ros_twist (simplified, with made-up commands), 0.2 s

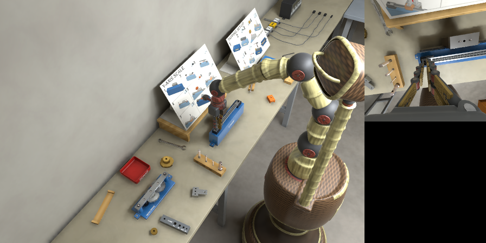R 506 21 135, 1 0 -100, -19 -98 0, 7. Base. Camera 13 1050 1472, 38 -54 -75, -86 -51 -7

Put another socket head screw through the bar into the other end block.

twist: {linear: {x: 0.000, y: 0.001, z: -0.008}, angular: {x: 0.00, y: 0.00, z: 0.00}}
gripper: {position: 0.000}
cmd_vel: {linear: {x: 0.000, y: 0.000}, angular: {z: 0.00}}
